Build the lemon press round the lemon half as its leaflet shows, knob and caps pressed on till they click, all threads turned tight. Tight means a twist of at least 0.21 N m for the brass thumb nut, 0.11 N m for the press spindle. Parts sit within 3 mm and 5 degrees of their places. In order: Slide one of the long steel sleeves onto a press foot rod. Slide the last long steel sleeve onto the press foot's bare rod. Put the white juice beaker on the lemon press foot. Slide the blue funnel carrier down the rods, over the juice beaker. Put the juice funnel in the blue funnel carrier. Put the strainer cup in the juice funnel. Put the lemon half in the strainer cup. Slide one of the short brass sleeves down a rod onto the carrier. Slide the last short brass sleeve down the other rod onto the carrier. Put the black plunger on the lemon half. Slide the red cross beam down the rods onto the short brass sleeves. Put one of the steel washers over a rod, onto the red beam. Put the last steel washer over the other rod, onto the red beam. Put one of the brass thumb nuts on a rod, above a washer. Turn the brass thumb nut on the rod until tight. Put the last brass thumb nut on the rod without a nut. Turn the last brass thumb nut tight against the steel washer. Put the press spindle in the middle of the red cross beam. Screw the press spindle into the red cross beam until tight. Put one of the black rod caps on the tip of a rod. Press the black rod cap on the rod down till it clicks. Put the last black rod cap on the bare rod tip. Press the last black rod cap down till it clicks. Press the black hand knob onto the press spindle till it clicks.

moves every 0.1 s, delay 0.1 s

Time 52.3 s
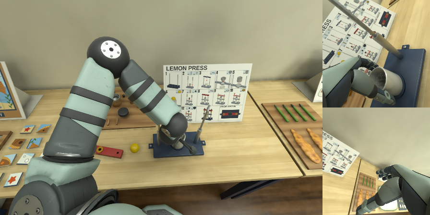C550 R599527313500600500544500590081t513490603i518589604m503590605r489590602e558509241 L519639328499600502456501410074t512506605i520419605m506419606r492466551e469543323 E526549

Lt500498500r500500504
L500497499t500497500
L500491499
L499481499
L497469499
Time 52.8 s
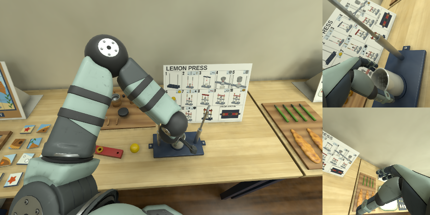C550 R599527313500600500544500590081t513490603i518589604m503590605r489590602e558509241 L519635328499600502456501410072t513503605i520418605m506419605r492466555e468540322 E526549

L495460500
L493454502
L491451503e466478486
L490451503e465482486
L490452503e468484483
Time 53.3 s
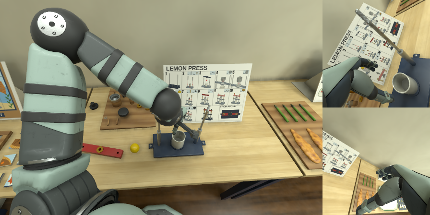C550 R599527313500600500544500590081t513490603i518589604m503590605r489590602e558509242 L515610329499600502456502410072t512503605i520418605m506419605r492466555e451527314 E526549

L491451503500499500500e471485482
L490451503e474488483
L489451503
L483456506499499500500
L473464511499498500500
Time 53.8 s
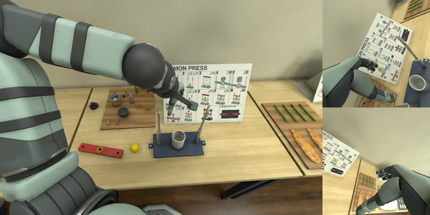C550 R599527313500600500544500590081t513490603i518589604m503590605r489590602e558509242 L507582332499600502458501409072t512503605i520418605m506419605r492466555e435520304 E526549

L464474515500498500500
L457484517500498500500
L456489517499497500500
L459490516499497500500e470519498
L467491513500498500500
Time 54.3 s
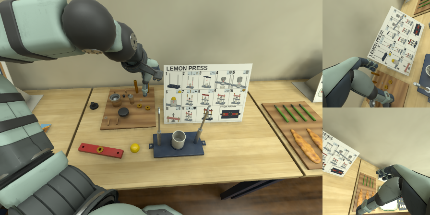C550 R599527313500600500544500590081t513490603i518589604m503590605r489590602e559509242 L487574341500600500462500407072t512503605i520418605m506419605r492466555e416528300 E526549

L479493508500498500500
L489495504
L496497501
hold
hold
